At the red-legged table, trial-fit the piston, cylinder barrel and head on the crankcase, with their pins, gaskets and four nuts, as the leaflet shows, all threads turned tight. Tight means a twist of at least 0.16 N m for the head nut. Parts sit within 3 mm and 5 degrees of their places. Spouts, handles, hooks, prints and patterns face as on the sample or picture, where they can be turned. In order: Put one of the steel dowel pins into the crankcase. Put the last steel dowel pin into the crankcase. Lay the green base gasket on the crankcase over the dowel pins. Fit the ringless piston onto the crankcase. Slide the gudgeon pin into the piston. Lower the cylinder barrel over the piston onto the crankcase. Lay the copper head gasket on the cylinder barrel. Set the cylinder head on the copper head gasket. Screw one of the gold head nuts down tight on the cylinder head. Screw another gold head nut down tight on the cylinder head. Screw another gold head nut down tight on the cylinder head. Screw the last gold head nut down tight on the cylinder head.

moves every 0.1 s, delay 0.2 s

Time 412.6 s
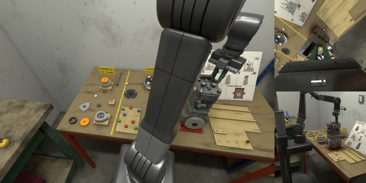C545 R588601360500600500564500423017e523511303 E509546

R499500499500513500500
R499500499500536500500
R499500499500551500500
R499500500500556500500
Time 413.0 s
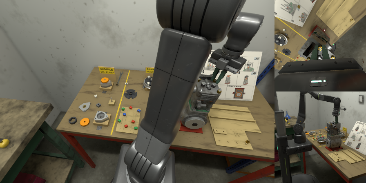C545 R588601360500600500562500422013e522511302 E509546

R499500500500556500500
R499500500500556500500
R499500500500557500500
R499500500500557500500
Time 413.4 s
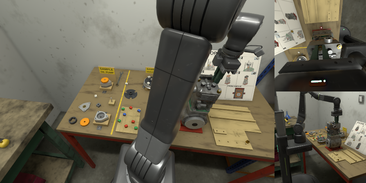C545 R588601360500600500477500403012e522511303 E509546

R499500500500556500500
R499500500500556500500
R499500500500557500500
R499500500500557500500
